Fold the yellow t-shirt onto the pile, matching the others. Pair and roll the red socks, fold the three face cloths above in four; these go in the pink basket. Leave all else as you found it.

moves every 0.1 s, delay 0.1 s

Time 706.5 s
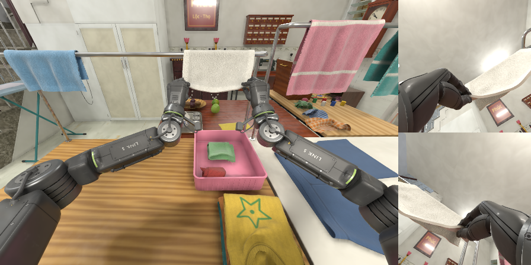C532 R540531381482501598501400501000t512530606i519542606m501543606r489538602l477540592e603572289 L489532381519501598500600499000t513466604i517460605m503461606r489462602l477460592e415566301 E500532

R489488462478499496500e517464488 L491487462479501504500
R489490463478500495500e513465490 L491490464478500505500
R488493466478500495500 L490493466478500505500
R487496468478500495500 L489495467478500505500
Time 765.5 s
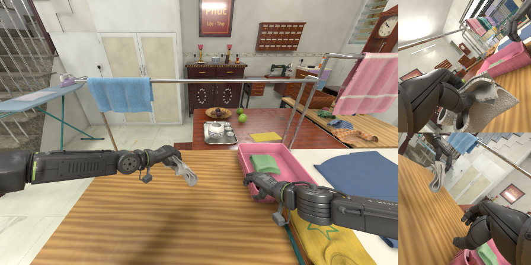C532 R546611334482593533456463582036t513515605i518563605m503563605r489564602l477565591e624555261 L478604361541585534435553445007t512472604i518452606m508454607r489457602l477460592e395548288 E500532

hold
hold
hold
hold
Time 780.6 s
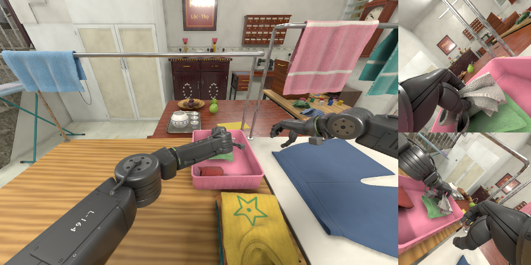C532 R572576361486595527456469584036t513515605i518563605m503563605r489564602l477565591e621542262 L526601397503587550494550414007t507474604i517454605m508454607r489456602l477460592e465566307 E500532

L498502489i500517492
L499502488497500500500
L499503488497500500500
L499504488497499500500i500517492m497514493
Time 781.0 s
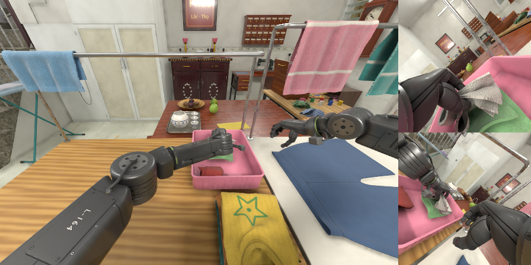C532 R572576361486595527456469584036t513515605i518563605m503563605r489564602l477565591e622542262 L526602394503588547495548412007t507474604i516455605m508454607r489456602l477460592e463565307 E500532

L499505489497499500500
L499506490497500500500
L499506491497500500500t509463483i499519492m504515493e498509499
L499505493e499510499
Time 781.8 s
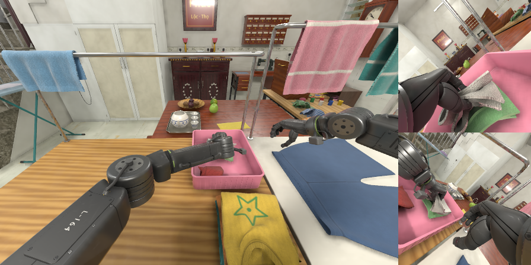C532 R572576361486595527456469584036t513515605i518563605m503563605r489564602l477565591e622542262 L526605390503590543495543410007t508475605i517456606m502456608r489457602l477460592e460568307 E500532

hold
hold
L499501500499500500500
L499503500498500500500t509460481
L499504501
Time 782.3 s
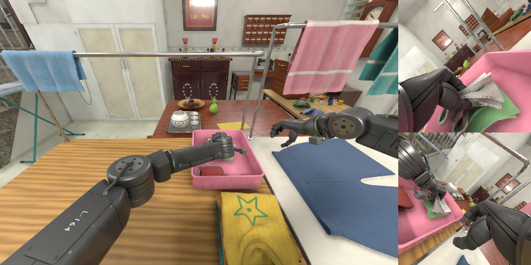C532 R572576361486595527456469584036t513515605i518563605m503563605r489564602l477565591e622542262 L526605390503590543495543410007t508475605i517456606m502456608r489457602l477460592e460568307 E500532

L499505501497500500500
L499505502497500500500
L499506502497500501500
L499504501
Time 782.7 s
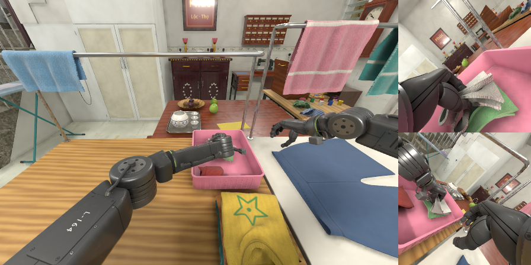C532 R572576361486595527456469584036t513515605i518563605m503563605r489564602l477565591e622542262 L526607391503592540494540409007t508475605i517456606m502456608r489457602l477460592e461568307 E500532

hold
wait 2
Lt508461482
L499499498499500500500t507472490i500509496m502506496r500496500l499495501
L499499497498500500500t505494497i501488501m501490498r500484501l497484502
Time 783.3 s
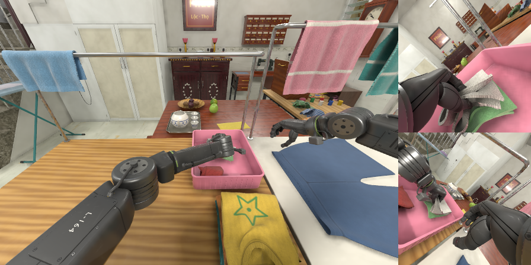C532 R572576361486595527456469584036t513515605i518563605m503563605r489564602l477565591e621542262 L526608391502592539494539408007t508476605i517456606m502456608r489457602l476460592e463568307 E500532

L499499496t504511499i500478500m500478499r500481501l500474500
L499499495497500499500t503516499i499482499m501481497r500480500l501479499
L499499495497500499500t502519500i499485498m501484498
L498499495497500500500t501508500i500494499m501494499l501493499
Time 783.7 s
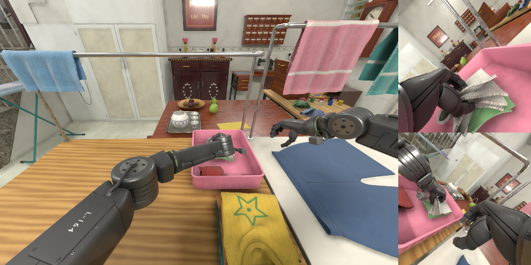C532 R572576361486595527456469584036t513515605i518563605m503563605r489564602l477565591e621542262 L526608390502593537494537407037t512485604i518436606m503436606r489436603l476435593e463568307 E500532

L498500495497500500500t500501500l501496499
L498500496497500500500m500501500
L498500496497500500500i500501500
L499499495497500500500
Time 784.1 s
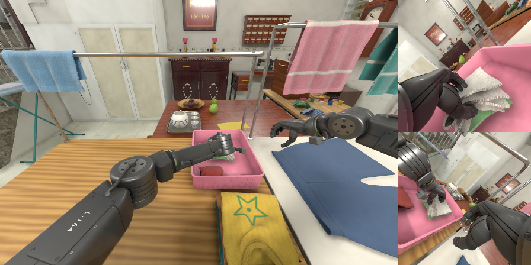C532 R572576361486595527456469584036t513515605i518563605m503563605r489564602l477565591e621542262 L526608389502594534494534406045t513489604i518432605m503432605r489432602l477430592e462568307 E500532

L499499495
L499499495497500500500
L499499495
L499499496497500500500
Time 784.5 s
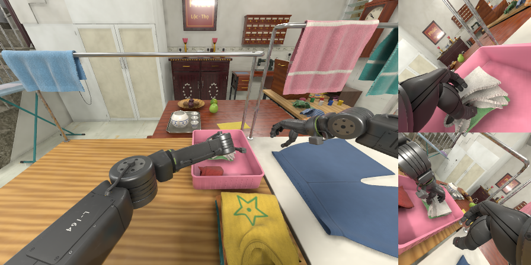C532 R572576361486595527456469584036t513515605i518563605m503563605r489564602l477565591e621542262 L526608388502595531494531405044t513489604i518433605m504432605r489432602l477430592e462568307 E500532

L499499496
hold
hold
hold
hold
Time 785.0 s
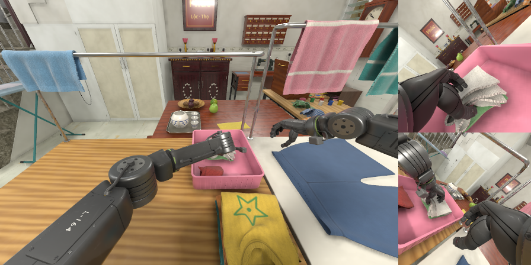C532 R572576361486595527456469584036t513515605i518563605m503563605r489564602l477565591e621542262 L526608387502596529494529404044t513489604i518433605m504432605r489432602l477430592e462568307 E500532

L498498496498500500500
L498496492496500500500
L497493488494500500500
L497490486493501500500
L497486485492501500500
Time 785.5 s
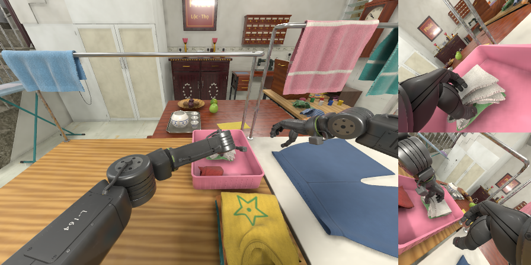C532 R572576361486595527456469584036t513515605i518563605m503563605r489564602l477565591e621542262 L526607385502597525494525403044t513489604i518433605m504432605r489432602l477430592e461567307 E500532

L496482486493500501500
L495480487e493483502
L494480488498501500500e488479503
L492480489501502500500
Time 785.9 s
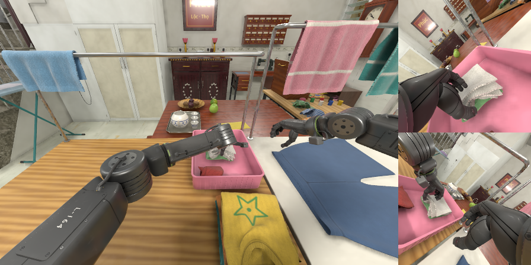C532 R572576361486595527456469584036t513515605i518563605m503563605r489564602l477565591e621542262 L525603381501598519494519402044t513489604i518433605m504432605r489432602l477430592e458564308 E500532

L490481490502502500500
L488481491502502500500
L487481493502502500500
L488484494502502499500
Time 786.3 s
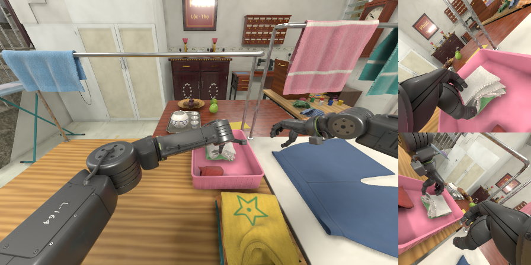C532 R572576361486595527456469584036t513515605i518563605m503563605r489564602l477565591e622542262 L522597378502598520491520402044t513489604i518433605m504432605r489432602l477430592e453559309 E500532

L489487495
L492491497
L495495498501500500500
L498497499
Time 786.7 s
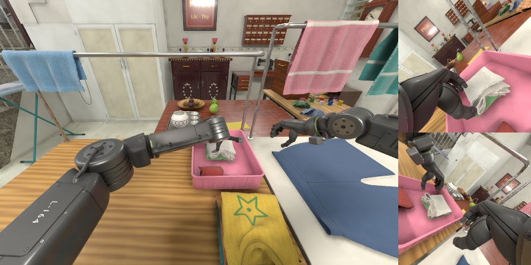C532 R572576361486595527456469584036t513515605i518563605m503563605r489564602l477565591e622542262 L519593377503598522490522403044t513489604i518433605m504432605r489432602l477430592e448557309 E500532

hold
hold
L500501503502500500500
L502503507504500500500
L505506514507500499500
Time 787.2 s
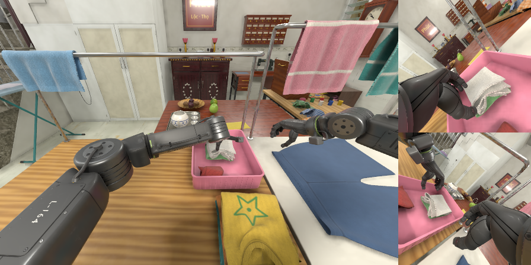C532 R572576361486595527456469584036t513515605i518563605m503563605r489564602l477565591e622542262 L519593377503597523490523403044t513489604i518433605m504432605r489432602l477430592e447557309 E500532

L507508520509499499500
L509510523511499499500
L509511525512499499500
L509510525513499499500
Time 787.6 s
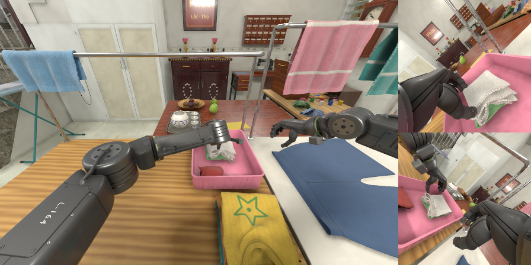C532 R572576361486595527456469584036t513515605i518563605m503563605r489564602l477565591e622542262 L521595383503595530491530405044t513489604i518433605m504432605r489432602l477430592e451559309 E500532

L508510525513499499500
L508509522511499499500
L506507517509500499500
L504504511
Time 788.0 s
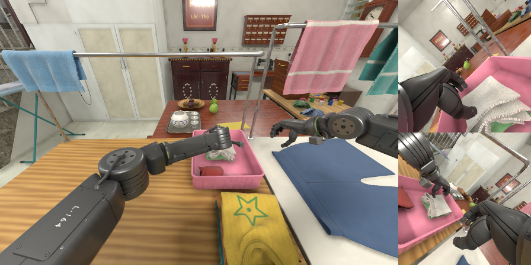C532 R572576361486595527456469584036t513515605i518563605m503563605r489564602l477565591e622542262 L524598391503591542492542410044t513489604i518433605m504432605r489432602l477430592e458563308 E500532

hold
L500500501502500500500
L499499499
hold
